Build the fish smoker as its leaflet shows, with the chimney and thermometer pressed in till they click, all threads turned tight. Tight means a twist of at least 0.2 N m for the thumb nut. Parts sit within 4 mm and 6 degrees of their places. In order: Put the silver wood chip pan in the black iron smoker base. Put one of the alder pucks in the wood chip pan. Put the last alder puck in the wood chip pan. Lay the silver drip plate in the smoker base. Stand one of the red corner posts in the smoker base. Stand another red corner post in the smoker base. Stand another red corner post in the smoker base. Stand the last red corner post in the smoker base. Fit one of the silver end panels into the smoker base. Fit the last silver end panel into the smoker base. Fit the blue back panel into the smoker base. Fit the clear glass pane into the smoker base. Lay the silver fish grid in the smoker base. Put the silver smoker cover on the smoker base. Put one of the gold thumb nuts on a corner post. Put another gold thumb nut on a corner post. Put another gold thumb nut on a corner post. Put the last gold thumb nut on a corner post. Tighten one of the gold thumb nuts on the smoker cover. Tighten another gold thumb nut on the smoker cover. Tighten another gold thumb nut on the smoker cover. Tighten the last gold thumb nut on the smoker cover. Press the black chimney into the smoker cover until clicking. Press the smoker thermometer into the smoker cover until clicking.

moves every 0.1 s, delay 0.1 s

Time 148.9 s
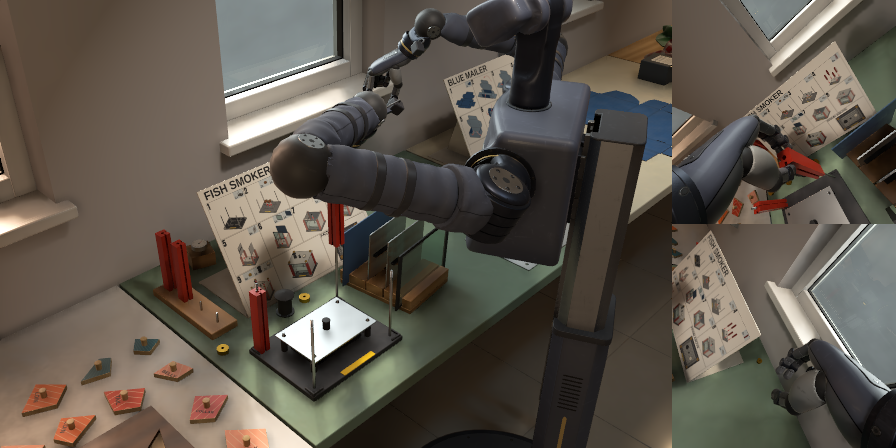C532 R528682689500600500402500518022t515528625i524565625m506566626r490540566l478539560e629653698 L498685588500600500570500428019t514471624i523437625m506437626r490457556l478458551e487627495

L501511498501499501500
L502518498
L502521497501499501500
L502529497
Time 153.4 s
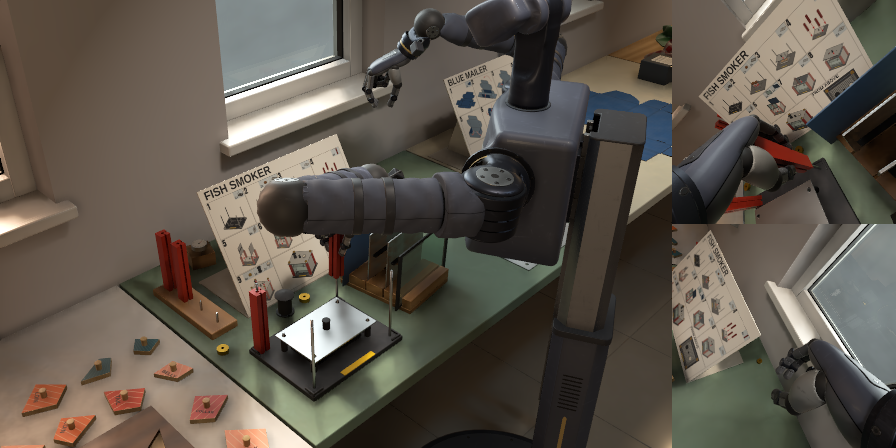C532 R528682689500600500402500518022t515528625i524565625m506566626r490540566l478539560e629653698 L498723588497600496572499430019t513471624i523437625m507437626r490457556l478458551e480650505

L501499499500500500500
L502498499
hold
hold
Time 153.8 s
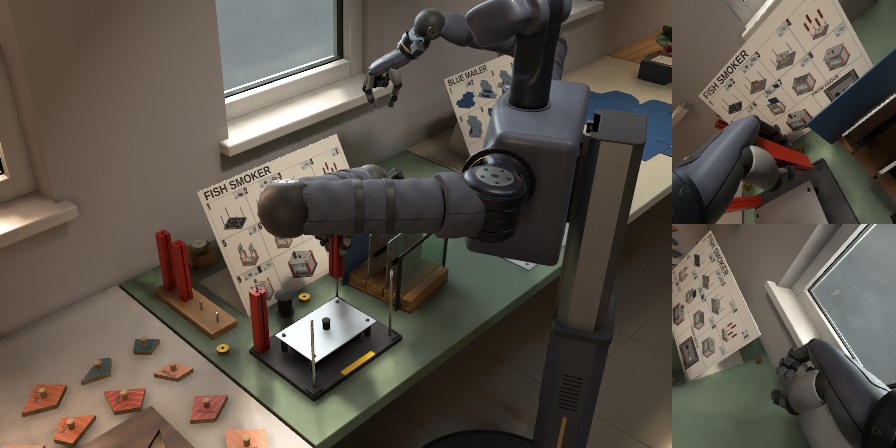C532 R528682689500600500402500518022t515528625i524565625m506566626r490540566l478539560e629653698 L498724588498600496572499431019t513471624i523437625m507437626r490457556l478458551e480650504

hold
hold
L503496498499500501500
L503494498m499512495
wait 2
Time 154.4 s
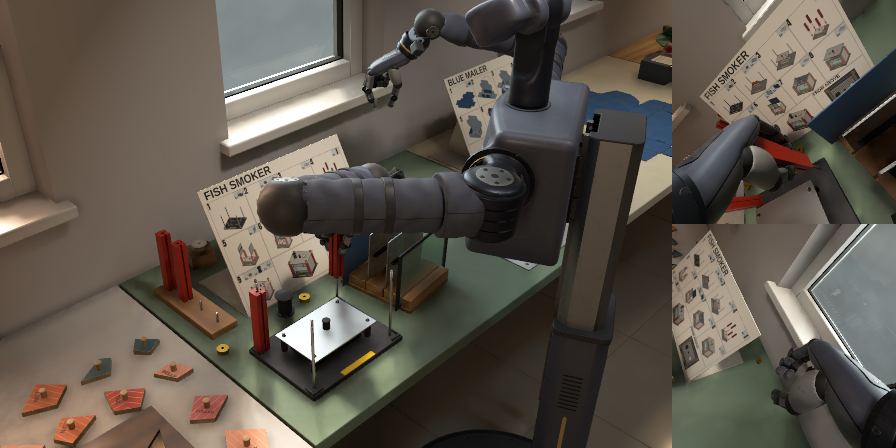C532 R528682689500600500402500518022t515528625i524565625m506566626r490540566l478539560e629653698 L498723588497600495572499431019t513471624i523437625m507437626r490457556l478458551e480650505

hold
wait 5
L503498499498500501500
L504499499497500501500
L504500500496500502500
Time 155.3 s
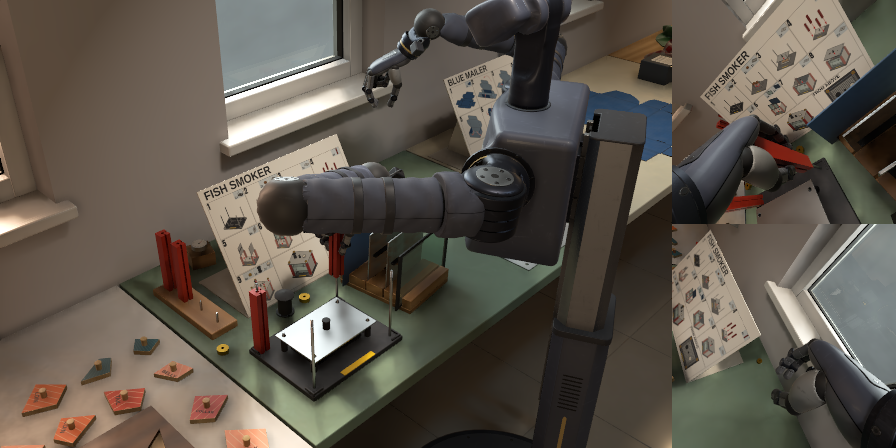C532 R528682689500600500402500518022t515528625i524565625m506566626r490540566l478539560e629653698 L498723588497600494572498431019t513471624i523437625m507437626r490457556l478458551e480649505

L504501500
L504503499
L504505499499500500500
L501499500500500500500
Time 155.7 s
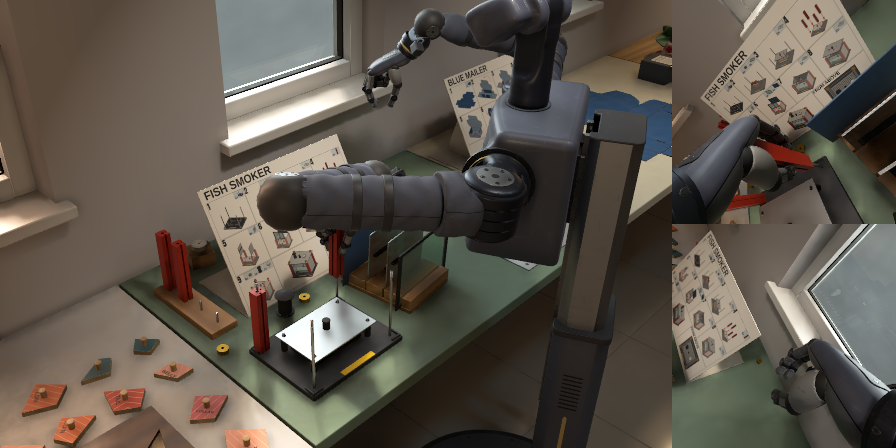C532 R528682689500600500402500518022t515528625i524565625m506566626r490540566l478539560e629653698 L499723588495600492572498431019t512471624i523437625m506437626r490457556l478458551e479649508

hold
hold
hold
hold
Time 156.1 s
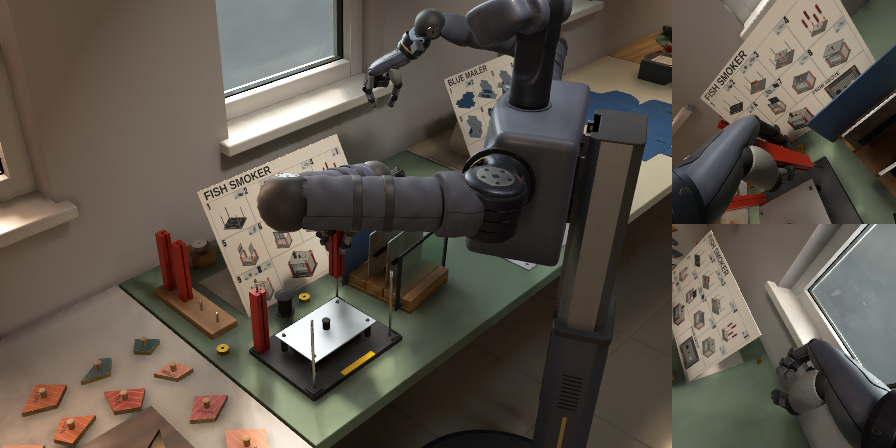C532 R528682689500600500402500518022t515528625i524565625m506566626r490540566l478539560e629653698 L498723588495600492572498431019t512471624i523438625m506438626r490457556l478458551e479649508

hold
L501498499503500499500
L501498498505500497500
L500499498506500495500
L500499498506500495500t502484496m499512494
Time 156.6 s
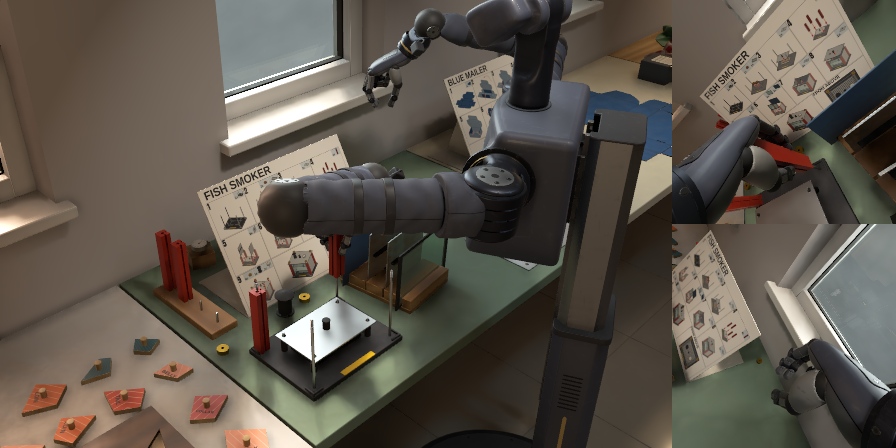C532 R528682689500600500402500518022t515528625i524565625m506566626r490540566l478539560e629653698 L498723588498600496572499431019t512471624i523438625m506438626r490457556l478458551e480650505

L500499498506500495500
L500499498506500494500
L500499498506500494500
L500499498506500494500
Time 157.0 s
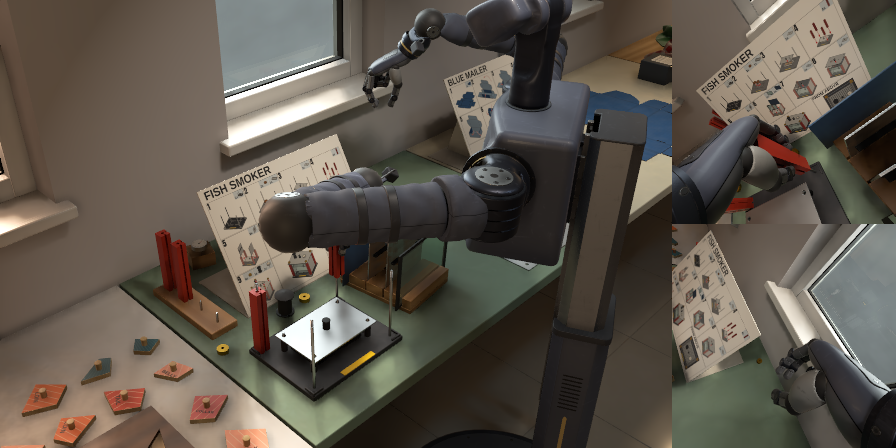C532 R528682689500600500402500518022t515528625i524565625m506566626r490540566l478539560e629653698 L498723588506600505572499431019t512472624i523438625m506438625r490457556l478458551e481652498

L500499498506500494500
L500500498506500494500
L500500498506500494500
L500500498506500494500e504502486
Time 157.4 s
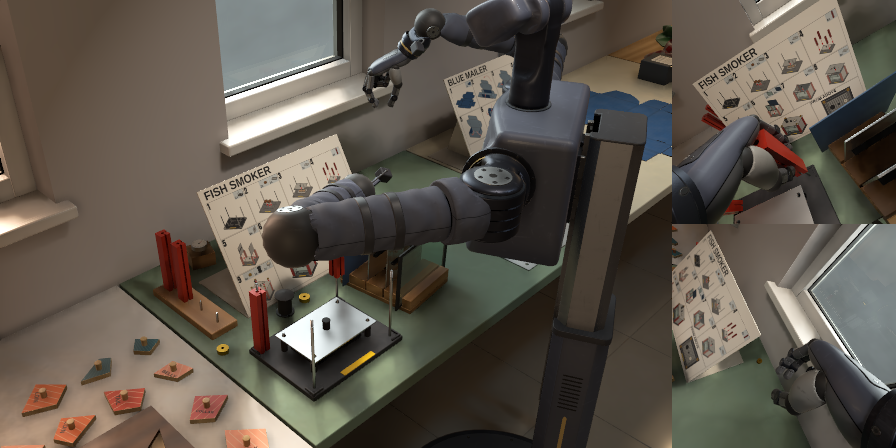C532 R528682689500600500402500518022t515528625i524565625m506566626r490540566l478539560e629653698 L498723588514598513572499431019t512472624i523438625m506438625r490457556l478458551e482655491

L500500498506500494500
L500500498506500494500
L500500498506500494500
L500500498506500494500
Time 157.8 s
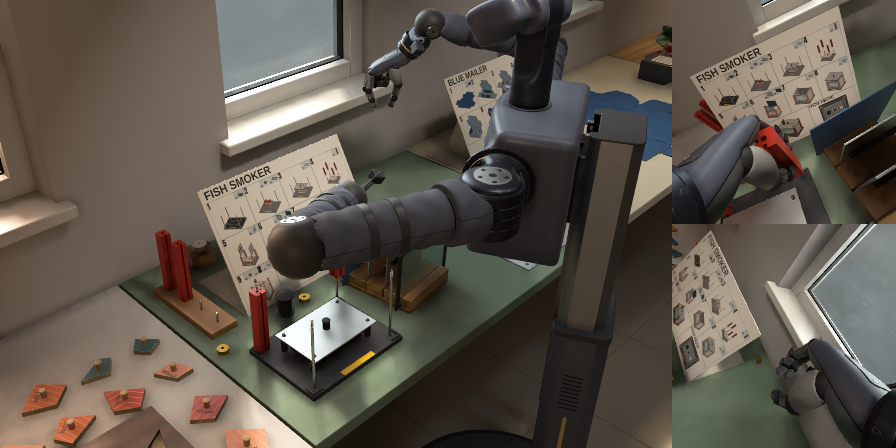C532 R528682689500600500402500518022t515528625i524565625m506566626r490540566l478539560e629653698 L498723588521595521572499430019t512472624i523438625m506438625r490457556l478458551e484656485

L501501498506500494500
L501501498505500495500
L501500498503500497500
L501500499
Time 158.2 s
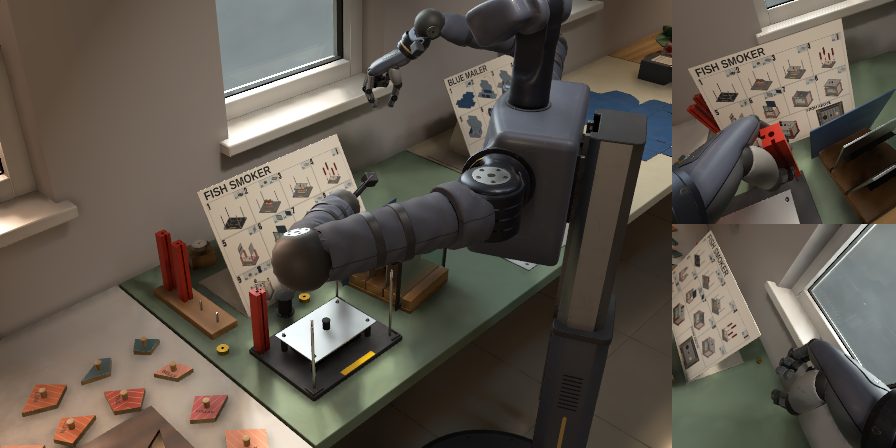C532 R528682689500600500402500518022t515528625i524565625m506566626r490540566l478539560e629653698 L498723587528592528572499430019t512472624i523438625m506438625r490457556l478458551e487658480

hold
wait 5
L502502499499500500500
L502503499499500501500
L502504500499500501500
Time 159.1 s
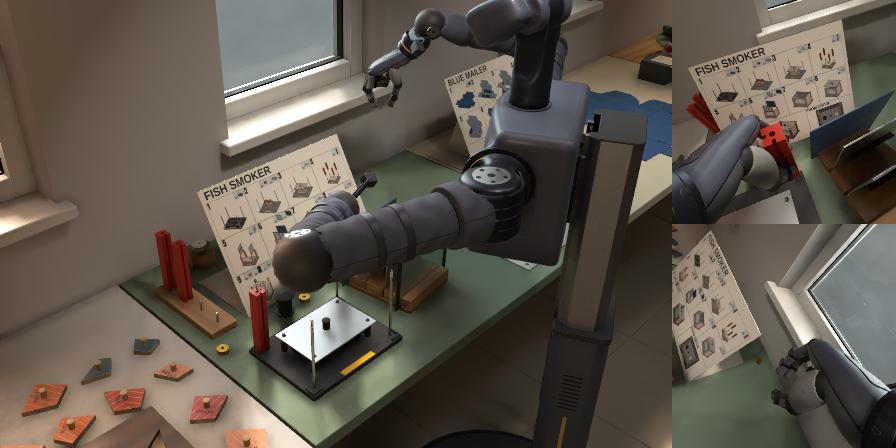C532 R528682689500600500402500518022t515528625i524565625m506566626r490540566l478539560e629653698 L498723587528592528572499430019t512471624i523438625m506438625r490457556l478458551e487658480

L502504499499500501500
L501504499t503483495
L501505499
L501506499
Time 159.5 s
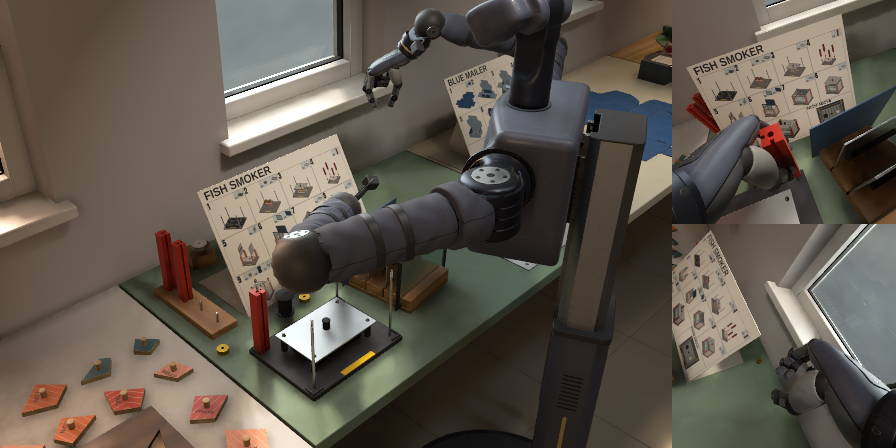C532 R528682689500600500402500518022t515528625i524565625m506566626r490540566l478539560e629653698 L498725587527593527572499431019t512472624i523438625m506438625r490457556l478458551e486660481

L502506499
L502505499
L501505499
L501505499
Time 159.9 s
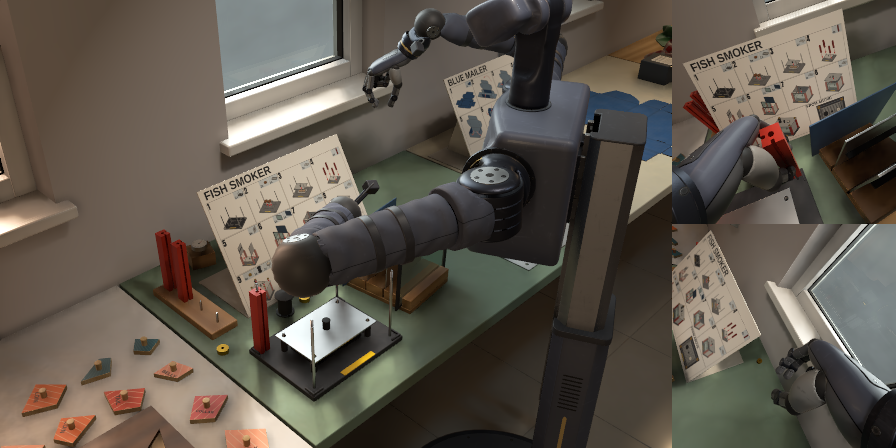C532 R528682689500600500402500518022t515528625i524565625m506566626r490540566l478539560e629653698 L498727587526593527572499431019t513471624i523438625m506438625r490457556l478458551e486661481

L502505499
L502506499
L501506499
L501506499
